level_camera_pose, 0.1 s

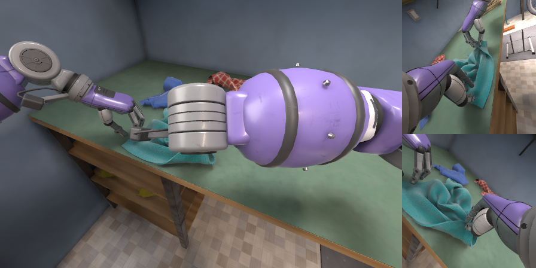R -3 291 277, 1 99 14, 12 -14 98, 0, tips 13 44 122, 21 57 125, 3 58 125, -13 53 122. L -198 295 335, 8 100 2, -97 8 -24, 14, tips 14 -32 123, 23 -62 127, 3 -60 125, -13 -61 122. Base. Head 10 42. Camera 343, 0 67 74, 100 0 0
R499573319501599514512486598000t500500500i500500500m500500500r500500500 L450574334508600502403508476014t500500500i500500500m500500500r500500500 B500500500 E500500

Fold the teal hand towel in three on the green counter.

Rt508531482i499477489m502488494r500499499 L450574333510599503403511477024t501506501i499495499m500493500r500494500
